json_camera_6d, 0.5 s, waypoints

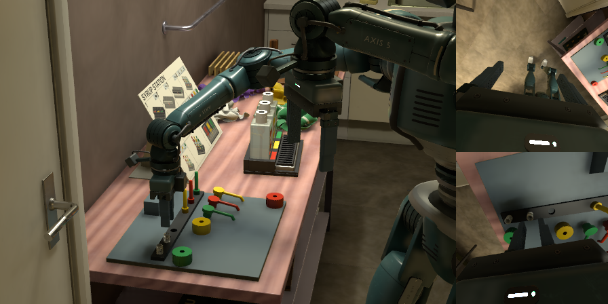R -140 153 1712, 0 92 39, 16 -38 91, 26. L 128 -5 1165, 0 92 39, -33 -37 87, 110. Base. Camera 884, 0 -92 -39
{"right": {"position": [-0.140, 0.153, 1.712], "rotation": [-0.986, -0.060, 0.152, 0.164, -0.382, 0.910], "gripper": 0.026}, "left": {"position": [0.128, -0.005, 1.165], "rotation": [-0.945, 0.124, -0.302, -0.326, -0.367, 0.871], "gripper": 0.110}, "base": [0.000, 0.000, 0.000]}

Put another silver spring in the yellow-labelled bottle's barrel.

{"right": {"position": [-0.142, 0.170, 1.714], "rotation": [-0.986, -0.065, 0.150, 0.164, -0.379, 0.911], "gripper": 0.026}, "left": {"position": [0.128, -0.005, 1.166], "rotation": [-0.945, 0.124, -0.302, -0.326, -0.367, 0.871], "gripper": 0.110}, "base": [0.000, 0.000, 0.000]}
